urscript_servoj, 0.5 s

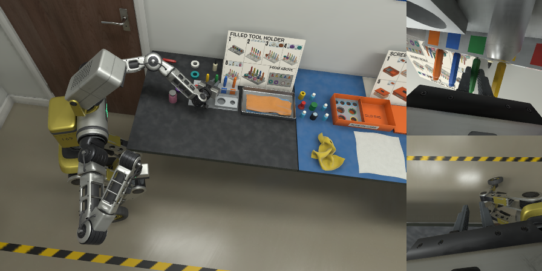R joints 115 95 -75 141 121 -115 -33, 208 -326 182, 0 0 -100, -100 7 0, 25. L joints 96 6 -128 58 -135 85 -63, 674 222 86, 61 73 -31, -77 64 0, 17. Torso joints 305. Base. Camera 317 -815 1387, 15 48 -87, 98 -20 6
servoj([2.0005, 1.6646, -1.3152, 2.4691, 2.1175, -2.0072, -0.5795]) # right
rq_move(198) # right
servoj([1.6725, 0.0979, -2.2370, 1.0104, -2.3507, 1.4837, -1.0932]) # left
rq_move(216) # left
set_torso([0.305])
set_base([0.000, 0.000, 0.0000])

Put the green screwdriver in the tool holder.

servoj([1.6657, 0.0956, -2.2390, 1.0062, -2.3525, 1.4817, -1.0896]) # left
rq_move(254) # left
set_base([0.000, 0.000, 0.0001])
